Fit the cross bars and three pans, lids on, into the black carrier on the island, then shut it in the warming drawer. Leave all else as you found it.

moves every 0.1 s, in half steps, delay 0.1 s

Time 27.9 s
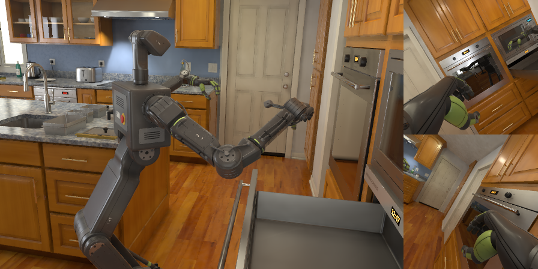C515 R599572585517579559542440569034t515522624i521571626m504572625r488572621l473574609e528588507 L518574739548580464422558524037t515479624i521427626m504427625r488426622l473424609e421580727

B512499552
B513500556
B513500561
B514500566
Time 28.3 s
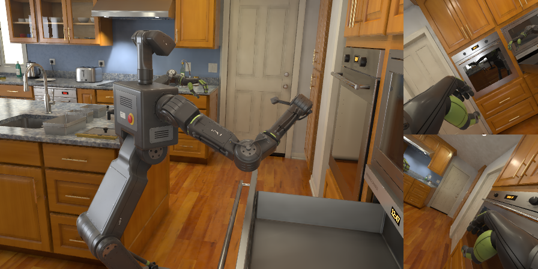C515 R604573612507579561531440574034t515522624i521571626m504572625r488572621l473574609e545588525 L500574752553580472419558512037t515479624i521427626m504427625r488426622l473424609e405580726

B516500570
B517500572
B517500576
B518501579
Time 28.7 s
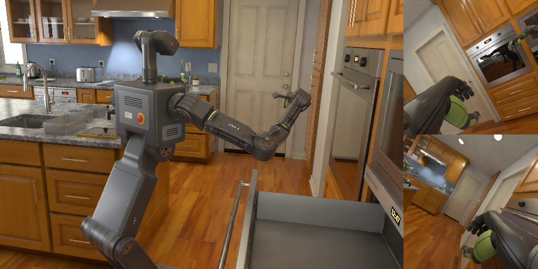C515 R603572651494579561514440579034t515522624i521571626m504572625r488572621l473574609e564588553 L472574765558580483419558495037t515479624i521427626m504427625r488426622l473424609e385580720

B518501581
B518500582
B519500583
B519500584
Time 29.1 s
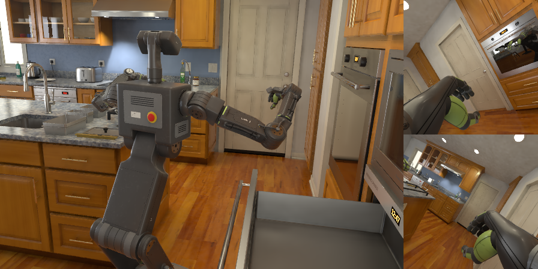C515 R592573694480579557495441580034t515522624i521571626m504572625r488572621l473574609e578588589 L437574773560580498422558475037t515479624i521427626m504427625r488426622l473424609e363580708

B519500585
B519500585
B519501584
B519501582
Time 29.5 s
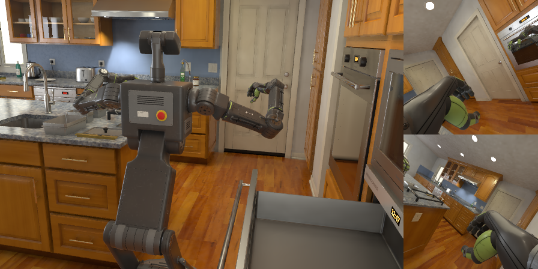C515 R569573735466579550474440576034t515522624i521571626m504572625r488572621l473574609e582588631 L399574772559580513431558456037t515479624i521427626m504427625r488426622l473424609e344580690

B518500580
B517500578
B517500576
B517500573
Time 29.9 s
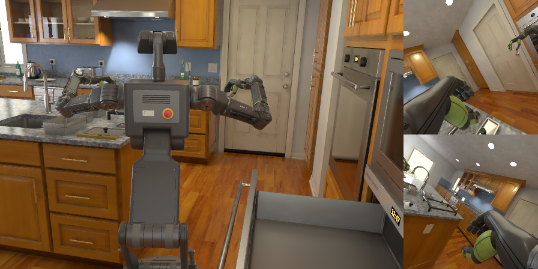C515 R538573768454579540456441568034t515522624i521571626m504572625r488572621l473574609e576588669 L364574762554580527444558441037t515479624i521427626m504427625r488426622l473424609e331580669

B516500569
B515500566
B513500561
B512500557
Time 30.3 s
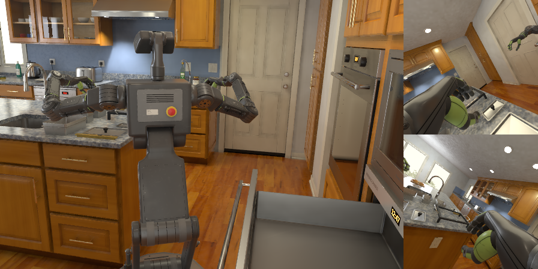C515 R505573790447579530443441557034t515522624i521571626m504572625r488572621l473574609e564588702 L336574747547580538458558430037t515479624i521427626m504427625r488426622l473424609e324580649

B512500551
B511500546
B509500541
B508500535
